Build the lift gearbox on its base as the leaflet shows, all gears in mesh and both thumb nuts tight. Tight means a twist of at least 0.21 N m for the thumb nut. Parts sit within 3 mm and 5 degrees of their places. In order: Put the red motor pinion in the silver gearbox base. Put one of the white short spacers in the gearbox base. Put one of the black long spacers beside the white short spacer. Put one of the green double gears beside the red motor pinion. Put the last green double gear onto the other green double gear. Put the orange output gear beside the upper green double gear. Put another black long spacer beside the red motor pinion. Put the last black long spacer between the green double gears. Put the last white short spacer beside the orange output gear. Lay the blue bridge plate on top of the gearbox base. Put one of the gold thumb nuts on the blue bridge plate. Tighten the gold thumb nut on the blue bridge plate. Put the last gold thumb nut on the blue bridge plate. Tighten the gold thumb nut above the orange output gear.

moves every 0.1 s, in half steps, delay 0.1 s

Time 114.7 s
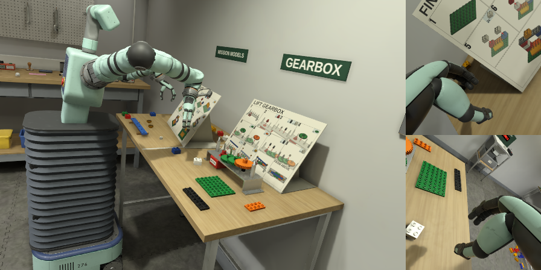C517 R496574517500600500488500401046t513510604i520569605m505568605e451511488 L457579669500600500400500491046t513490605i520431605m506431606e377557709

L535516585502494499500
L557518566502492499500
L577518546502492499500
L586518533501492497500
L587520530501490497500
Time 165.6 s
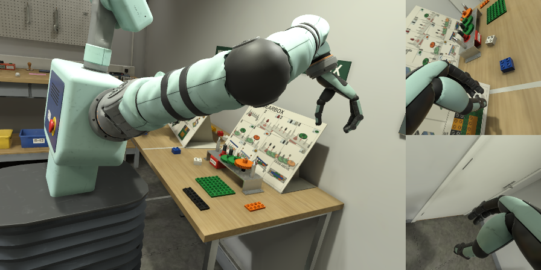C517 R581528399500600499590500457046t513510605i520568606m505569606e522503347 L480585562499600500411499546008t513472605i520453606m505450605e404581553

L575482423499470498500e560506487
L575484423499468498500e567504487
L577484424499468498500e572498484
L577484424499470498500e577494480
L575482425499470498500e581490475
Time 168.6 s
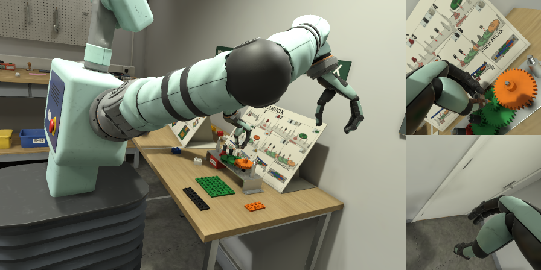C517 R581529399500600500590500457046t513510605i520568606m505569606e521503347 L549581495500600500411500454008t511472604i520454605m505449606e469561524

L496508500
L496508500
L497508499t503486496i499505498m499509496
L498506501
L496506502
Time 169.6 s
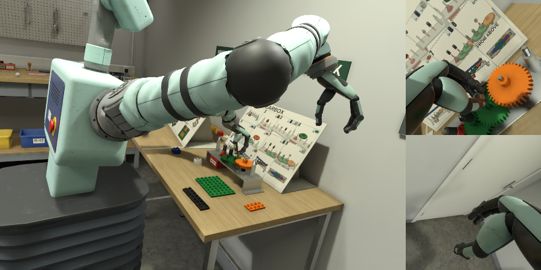C517 R581529399500600500590500457046t513510605i520568606m505569606e521503347 L549587495500600500411500454007t512471605i520454605m505449606e468564524

L497508499
L498506501
L496504500
hold
hold
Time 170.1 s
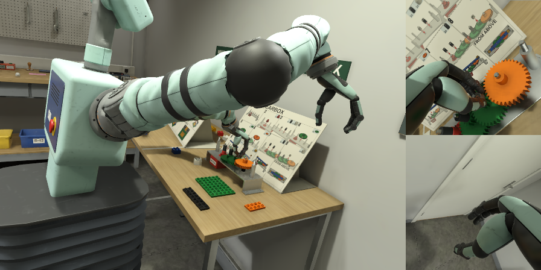C517 R581529399500600500590500457046t513510605i520568606m505569606e521503347 L549590495500600500411500454007t513471605i521454605m505449606e467565524

hold
Lt501493498i499503499m500504498
Lt500499500i500500501m500501500
Lt500501500i500499500m500499500
L498496501t500502500i500499500m500498500
L498486501t500502500i500498499m500498500
L496468500t500502500i500497500m500497500
L494450501t500507500i500490500m500493500
L490440507t500511499i500485500m500488499
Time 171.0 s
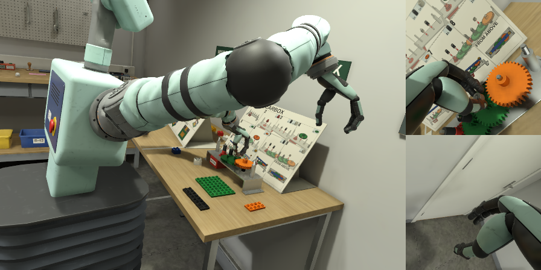C517 R581529399500600500590500457046t513510605i520568606m505569606e521503347 L549587495500600500411500454013t512474605i521451605m505446606e468564524

L469446528t500515499i499481500m500484499
L445462548t500517500i499481500m500483500
L428482564t500513500m500489500
L419496573m500495500
L418504576
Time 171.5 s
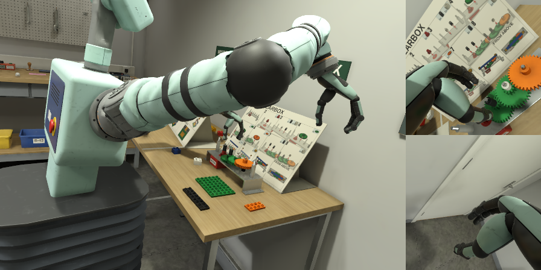C517 R581529399500600500590500457046t513510605i520568606m505569606e521503347 L539576504501600500411501454053t512493605i520428606m505427606e462563533

L418510576
L417512574
L418512576
L419512577499502503500
L419512577
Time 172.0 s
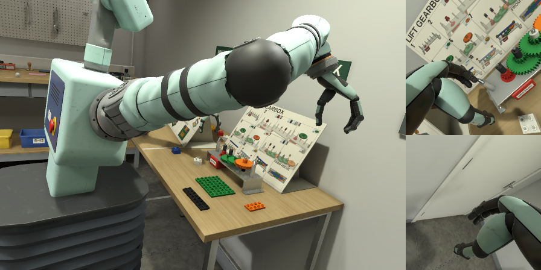C517 R581529399500600500590500457046t513510605i520568606m505569606e521503347 L517578525501600500411501454058t512496605i520426606m505426605e439568550

L419512577e403514528
L422512578e403516519
L422514578e402512512
L422514578e402508508
L422512578e405506500
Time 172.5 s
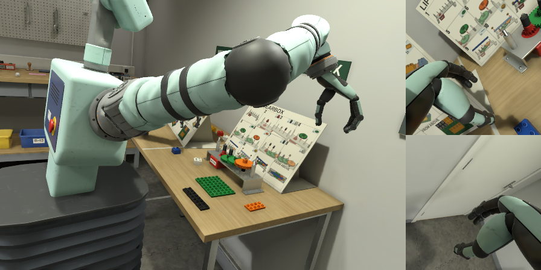C517 R581529399500600500590500457046t513510605i520568606m505569606e521503347 L496582547501600500411500455058t512496605i520426606m505426605e411572558

L424512577e411504493
L423512576e415504489
L420512575e422506483
L422510574e431506479
L422510574503500501500e439506478
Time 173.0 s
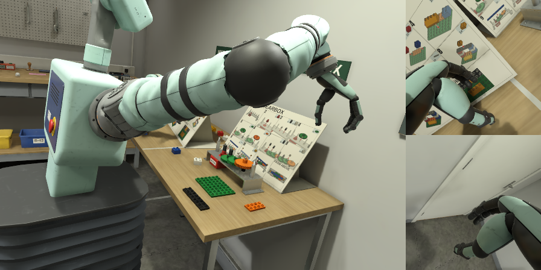C517 R581529399500600500590500457046t513510605i520568606m505569606e522503347 L474586568501600499411500455058t512496605i520426606m505426605e386573555

L419512573e445508477
L418512571501500502500e457508478
L420510570e464506479
L418512571e472506482
L418516569e477508484
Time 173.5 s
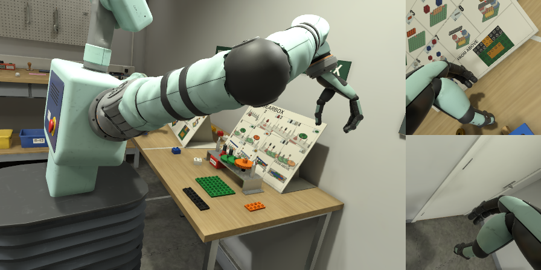C517 R581528399500600500590500457046t513510605i520568606m505569606e522503347 L452589589501600500410500455058t512496605i520426606m505426605e371575549

L419522564e484508485
L429526555e490510487
L439530544e495512489
L454528528
L470522516
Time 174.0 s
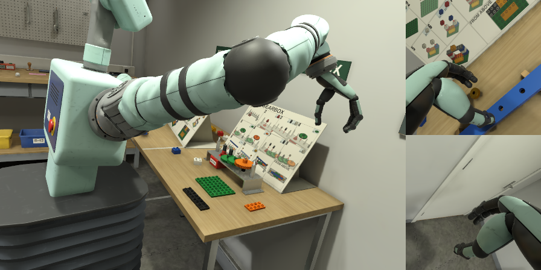C517 R581528399500600499590500457046t513510605i520568606m505569606e522503347 L431596606501600500410500455058t512496605i520426606m505426605e367578545

L485512507
hold
L499496498500500500500
hold
L499498498t500499500i500501500m500503500
L500502496t500496500i500504500m500505500
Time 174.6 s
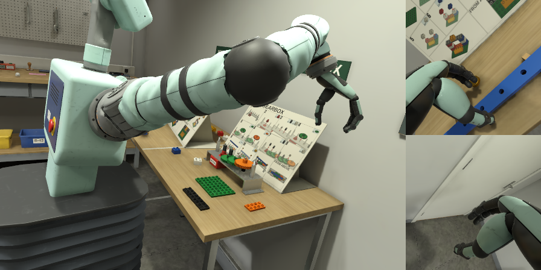C517 R581528399500600499590500457046t513510605i520568606m505569606e522503347 L427599609500600500411500455058t512496605i520426606m505426605e366579544

L501508493m500505500
L501514493t500496500i500504500m500505500
L502520495500502500500t500497500i500504500m500505500
L500524496t500497500i500504500m500505500
L498522496t500497500i500504500m500505500
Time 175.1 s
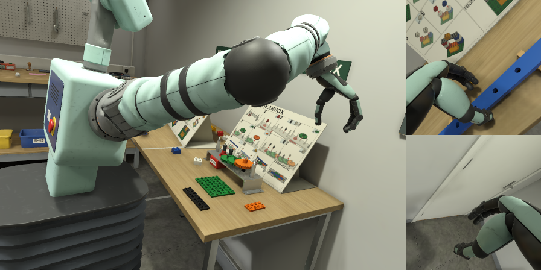C517 R581528399500600499590500457046t513510605i520568606m505569606e522503347 L428604607500600500410500456047t513492605i520431606m505433605e366581542

L499516498t500496500i500505500m500505500
L499510498t500496500i500505500m500505500
Lt500496500i500506500m500505500
L499498498t500495500i500506500m500505500
Lt500495500i500506500m500505500
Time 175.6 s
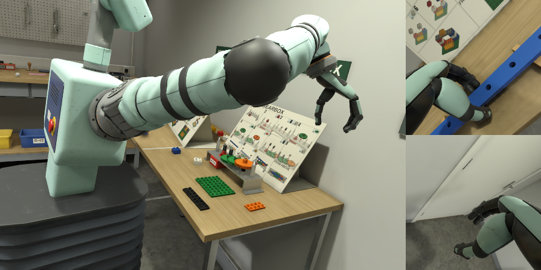C517 R581528399500600499590500457046t513510605i520568606m505569606e522503347 L428608607500600500410500456035t513487605i520438606m505440605e367583541

Lt500495500i500506500m500505500
Lt500495500i500506500m500505500
Lt500494500i500506500m500501500
Lt500498499i500502499m500501499
Lt501491498i500504498m500504498
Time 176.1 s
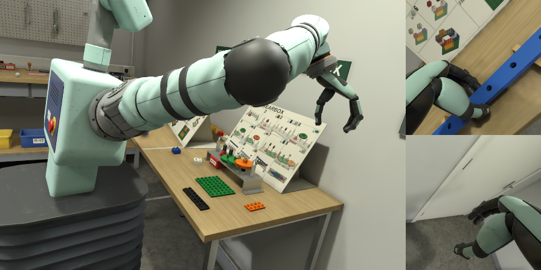C517 R581528399500600499590500457046t513510605i520568606m505569606e522503347 L428608607500600500410500456025t513482605i520445606m505445606e367583541

Lt501484496i499507497m500508497
L499496498t502479494i499510497m500510496
L499486498
L499474498
L499458498i498510497e498486510
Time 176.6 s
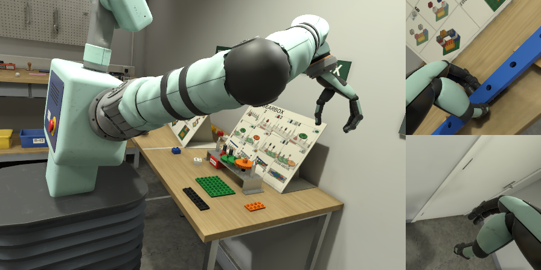C517 R581528399500600499590500457046t513510605i520568606m505569606e522503347 L428606607500600500410500456023t513481604i521446605m506445605e367583541

L499448498
L499450498
L499460498
L497478499
hold
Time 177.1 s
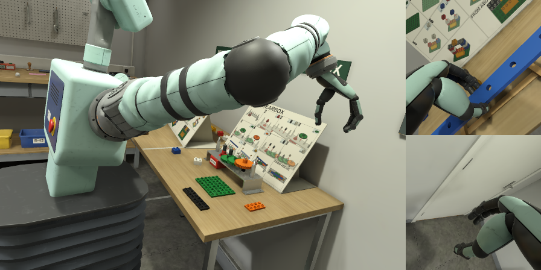C517 R581528399500600499590500457046t513510605i520568606m505569606e522503347 L428595607500600500410500456023t513481604i520445605m506445605e365577545

L499496498
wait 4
L501496497
hold
hold
hold
L507478490
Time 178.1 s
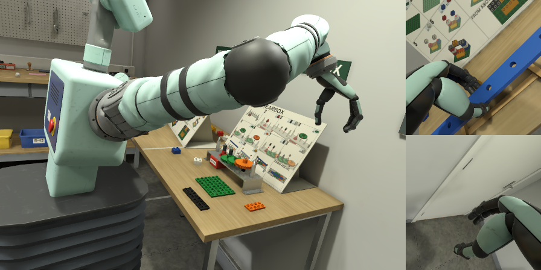C517 R581528399500600499590500457046t513510605i520568606m505569606e522503347 L428595607500600500410500456023t513481604i520445605m506445605e365577545

L518460481502500499500
L536460463
L553464449e507488510
L566472438e515492513
L573480433e518492516
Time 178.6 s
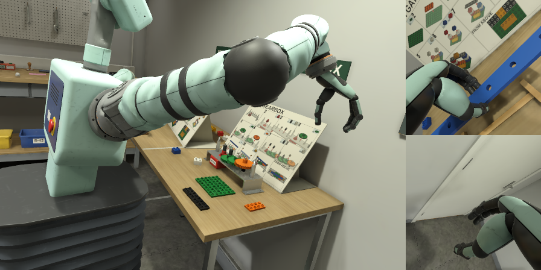C517 R581528399500600499590500457046t513510605i520568606m505569606e522503347 L436588600500600501410500456023t513481604i520445605m506445605e365573547

L575484430e522490519
L575486430e530488521
L575486430499498498500e538488524
L575488430e545488525
L575488430e555488527
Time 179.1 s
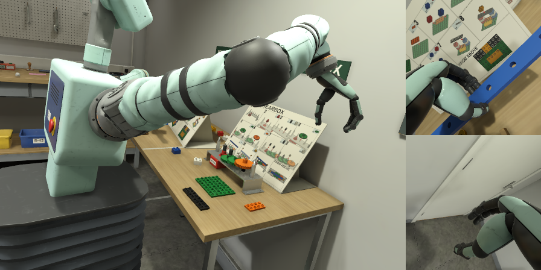C517 R581528399500600499590500457046t513510605i520568606m505569606e522503347 L457584581500600501411500455023t513481604i520445605m506445605e372570552

L575486430e562488529
L575486430e572492526
L575486430e580498520
L575486430e589498516
L575486430e594498512
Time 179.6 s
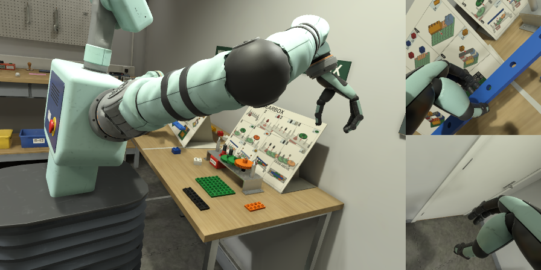C517 R581528399500600499590500457046t513510605i520568606m505569606e522503347 L478582562500600501411500455023t513481604i520445605m506445605e390567559

L575486430e599500505
L575486430e602498497
L575486430499500498500e603498489
L575486430e602496481
L574486430e601494475
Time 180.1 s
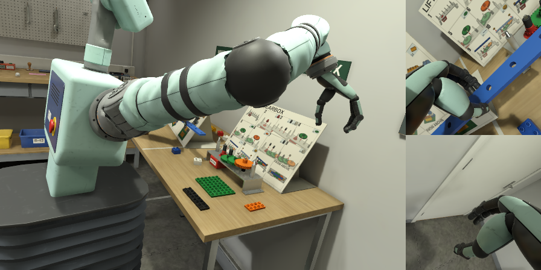C517 R581529399500600499590500457046t513510605i520568606m505569606e522503347 L500579543500600501411500455023t513481604i520445605m506445605e417566560

L574486430500498500500e598492468
L574486432
L574486432
L572488431
L572486431
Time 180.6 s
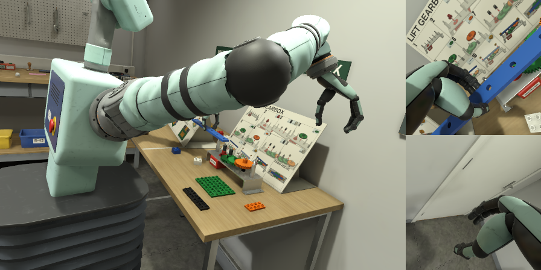C517 R581529399500600499590500457046t513510605i520568606m505569606e521503347 L521576524499600501411499454023t513481604i520445605m506445605e444562551

L574488432
L573494433
L563504440
L551514452
L532522470
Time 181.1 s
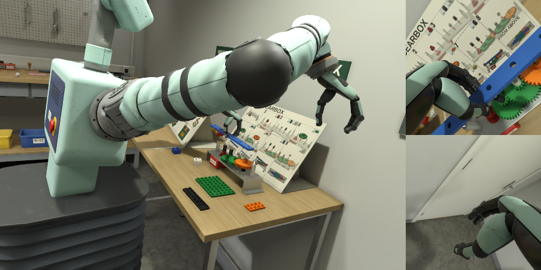C517 R581529399500600500590500457046t513510605i520568606m505569606e521503347 L542575505499600501411499453023t513481604i520445605m506445605e463557534

L515524484
L503516496
hold
hold
L497496499
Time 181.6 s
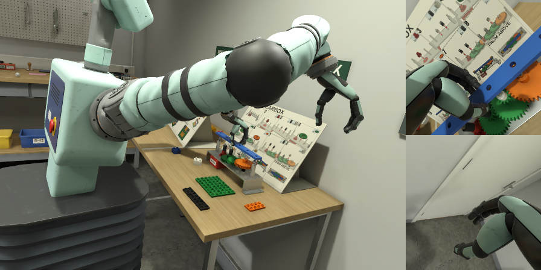C517 R581529399500600500590500457046t513510605i520568606m505569606e521503347 L547581501499600500411500454023t513481604i520445605m506445605e466559529

L497496499499498498500
L496500502
L495502503
L496504500
L496506500
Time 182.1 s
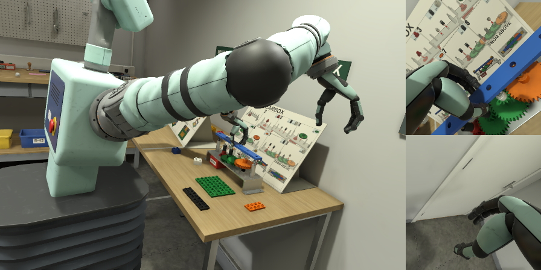C517 R581529399500600500590500457046t513510605i520568606m505569606e521503347 L547581501500600500412500453023t513481604i520445605m506445605e466559529

L496506500
L497506499
L498506501
L496506502
L498508501
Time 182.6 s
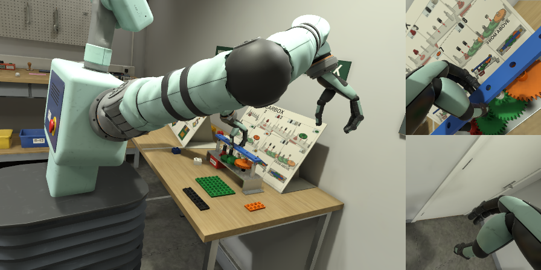C517 R581529399500600500590500457046t513510605i520568606m505569606e521503347 L547583501500600500412500453023t513481604i520446605m506445605e466560529

L497506499
L497506499
L496504500
L496504500
L497506499
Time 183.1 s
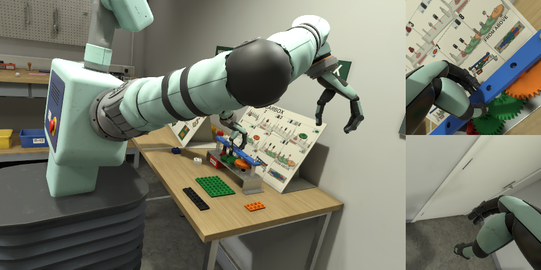C517 R581529399500600500590500457046t513510605i520568606m505569606e521503347 L547586501500600500412500453023t513481604i520446605m506445605e465562529

hold
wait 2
Lt502485496i499507498m499507497
L498498501499502498500t501495499i500502499m500503499
Lt500501500i500499500m500499500
L496494500500500500500t500501500i500498500m500498500
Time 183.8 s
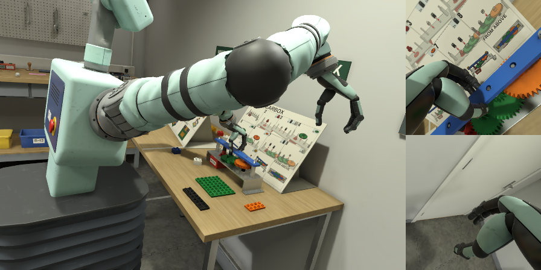C517 R581529399500600500590500457046t513510605i520568606m505569606e521503347 L547588501501600500411501453024t513482604i520446605m506446605e465563529

L497484499t500501500i500498500m500498500
L496470502t500502500i500498500m500498500
L485456507t500505500i500493500m500493500
L474450514500498500500t500510500i500488500m500488500
L456454529t500513500i500484500m500484500
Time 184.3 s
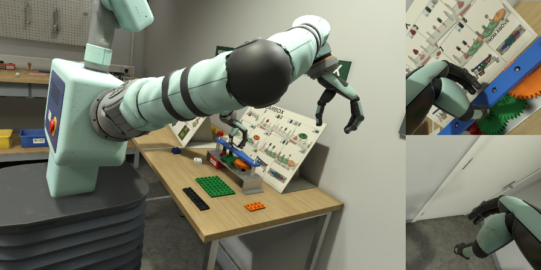C517 R581529399500600500590500457046t513510605i520568606m505569606e521503347 L546582501501600500411501453030t513484604i520442605m506442605e465560530

L438460547t500509500
L429466560
L424472569501498502500t500501500e443502557
L423478576e436504556
L425484577499498503500e429502555
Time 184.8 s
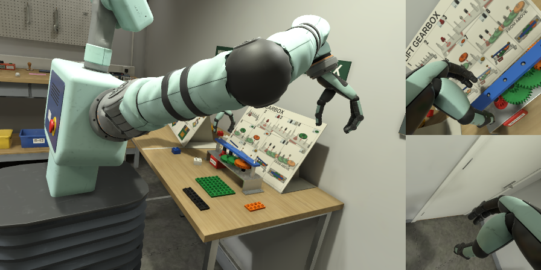C517 R581529399500600500590500457046t513510605i520568606m505569606e521503347 L530572515502600500412502452057t512496604i520426605m506426605e454559544

L425488577499496503500e423500549
L424490579e419502544
L427492580e417504539
L427494580498498501500e415504531
L428496582500496500500e412506525
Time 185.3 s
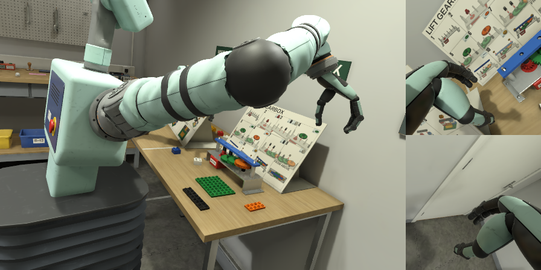C517 R581529399500600500590500457046t513510605i520568606m505569606e521503347 L510569536501600500413501451057t512496605i520426605m506426605e432560558

L428500582501496502500e415508517
L431502583e418510509
L433506584501498502500e422510503
L435512583501496502500e427514499
L437514582e433516494
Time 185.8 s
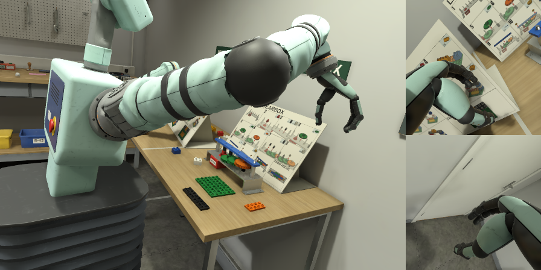C517 R581528399500600500590500457046t513510605i520568606m505569606e521503347 L491570560501600500414501449057t512496605i520426605m506426605e407562562

L436518581500496500500e438520489
L433522580e443522487
L433524580501496502500e450522483
L434526577e457520483
L433528575e463522482
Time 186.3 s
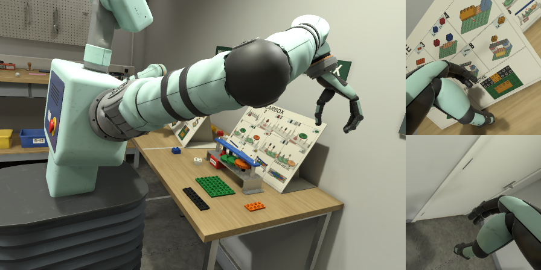C517 R581528399500600500590500457046t513510605i520568606m505569606e522503347 L473576583501600499416500446057t512496605i520426605m506426605e390568559

L433530575502496499500
L435532574
L434534572
L434536571501498502500e492518488
L437540569501496502500
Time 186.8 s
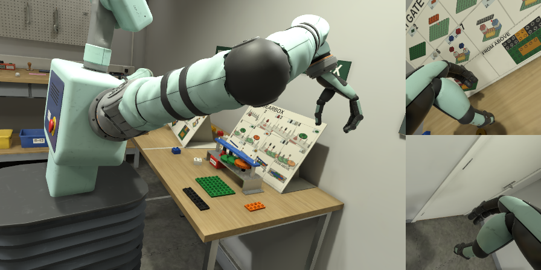C517 R581528399500600500590500457046t513510605i520568606m505569606e522503347 L455585604502600500417501445057t512496605i520426605m506426605e380573554

L447544558
L459546544
L473542528
L488532512
L497516504
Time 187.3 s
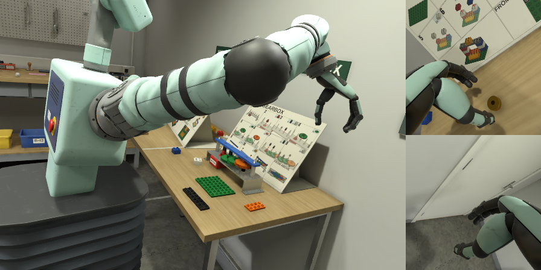C517 R581528399500600499590500457046t513510605i520568606m505569606e522503347 L441597619501600499418501443057t512496605i520426605m506426605e380577552

hold
hold
hold
L502504499t500497500i500503500m499503500
L506510499t500495500i500505500m499505500
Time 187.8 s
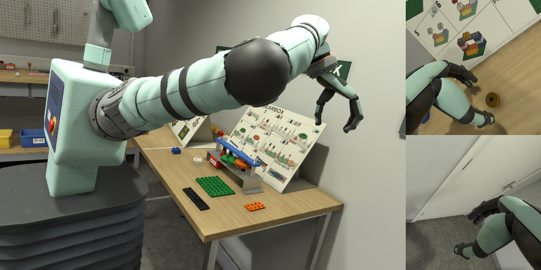C517 R581528399500600499590500457046t513510605i520568606m505569606e522503347 L441600619501600500418500443057t512496605i520426605m506426605e380578551

L506518499i500505500
L505526497501498502500t500495500i500505500m500505500
L504530498t500496500i500505500m500505500
L500528500t500496500i500505500m500505500
L499522498t500496500i500505500m500505500
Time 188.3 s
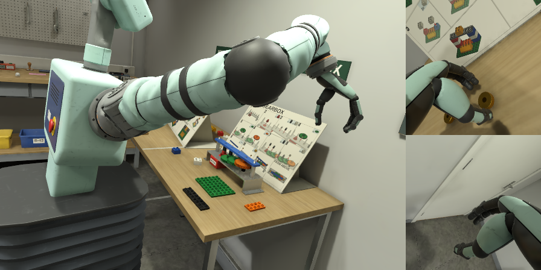C517 R581528399500600499590500457046t513510605i520568606m505569606e522503347 L443607620500600500418500442045t513490605i520433605m505432605e382580550

L498514496t500496500i500505500m500505500
L499504498502502499500t500496500i500505500m500505500
L499498498t500496500i500505500m500505500
Lt500496500i500505500m500505500
Lt500496500i500505500m500505500
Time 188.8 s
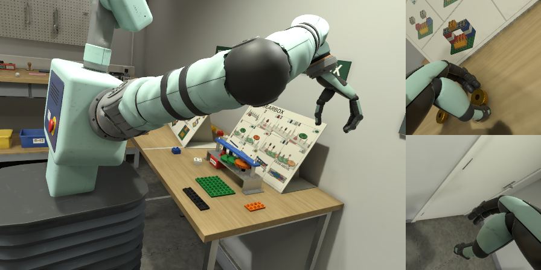C517 R581528399500600499590500457046t513510605i520568606m505569606e522503347 L443611620500600501418501443032t513485605i520440605m505440605e383582549

Lt500495500i500505500m500505500
Lt500495500i500505500m500505500
Lt500500499i500505500m500505500
Lt500496499i500502499m500501499
Lt501490498i499503499m500503498
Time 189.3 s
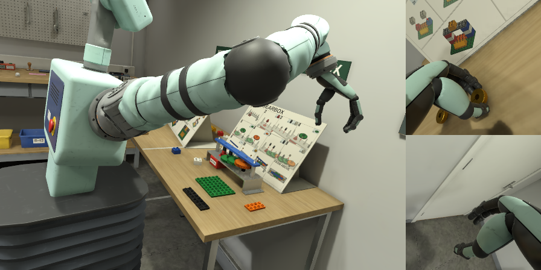C517 R581528399500600499590500457046t513510605i520568606m505569606e522503347 L443611620500600501418501443024t513481605i520446606m505445606e382582549

L499496498t501484496i499504498m500504497
L499488498m500505498
L499480498t501486497i499507498m500506498e506498504
L499468498m500507498
L499458498i499508498
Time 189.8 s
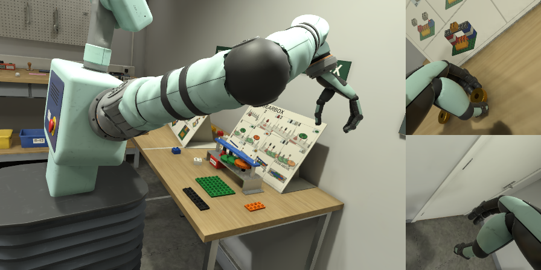C517 R581528399500600499590500457046t513510605i520568606m505569606e522503347 L443609620500600501418501443021t513479604i520445605m505445605e383582549

L497450499
L499448498
L499456498
L499468498
L499482498
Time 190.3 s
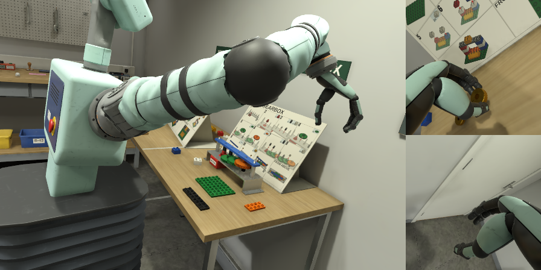C517 R581528399500600499590500457046t513510605i520568606m505569606e522503347 L443597620500600501418501443021t513479604i520446605m505446605e382577552

hold
hold
L505476491498500501500
L515458480
L533456462
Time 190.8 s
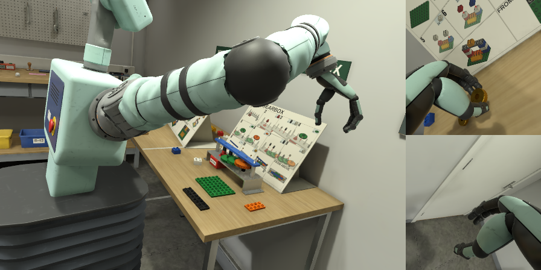C517 R581528399500600499590500457046t513510605i520568606m505569606e522503347 L443594619500600500418500443021t513479604i520446605m505446605e381575553

L552462445500502500500e511496506
L564470433e520502504
L569478426500502500500e522502505
L572482422500504500500
L570484419497504499500
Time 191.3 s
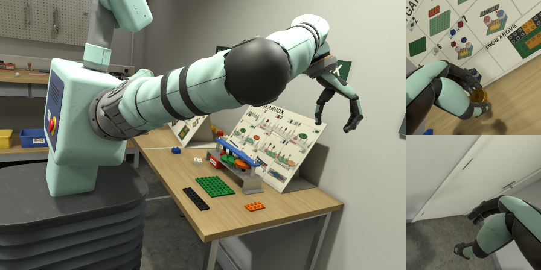C517 R581528399500600499590500457046t513510605i520568606m505569606e522503347 L458585604499600501417500444021t513479604i520446605m505446605e384573555

L568482418497504499500
L565482417499504498500e539500508
L561482414499504498500e545502508
L561482412e548496509
L558482411499504498500e553492509
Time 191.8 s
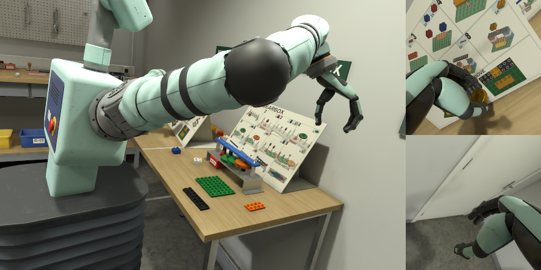C517 R581529399500600499590500457046t513510605i520568606m505569606e522503347 L477581581499600501415500447021t513479604i520446605m505446605e393572558

L558482411e559490508
L561482414497504499500e569490506
L565482417e580490500
L567482420499504498500e584490496
L570482423e590490489
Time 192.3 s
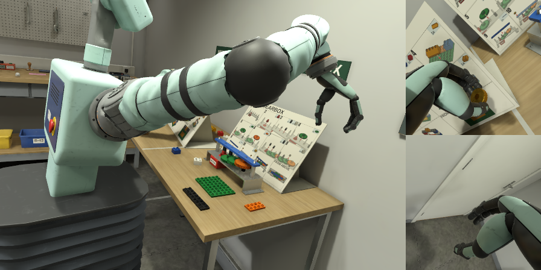C517 R581528399500600499590500457046t513510605i520568606m505569606e522503347 L495577557499600500414499449021t513479604i520446605m505446605e411569559

L572484427500504500500e593490481
L573484429e591488473
L576488431499502498500e590492467
L578496435499502498500e585496460
L574508450499502498500
